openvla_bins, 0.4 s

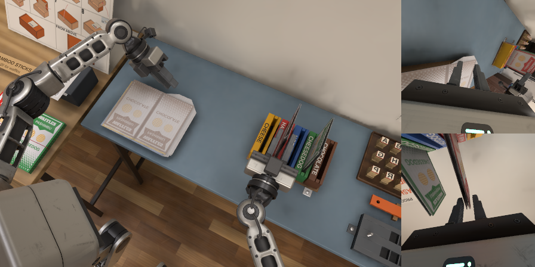R 205 9 796, 45 -82 34, -89 -41 19, 22. L -91 -148 982, 60 59 55, 66 3 -75, 26. Base. Camera 906, 0 -41 -91

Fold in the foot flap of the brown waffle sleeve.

125 124 110 129 129 125 50 128 128 128 128 128 128 60 128 128 128
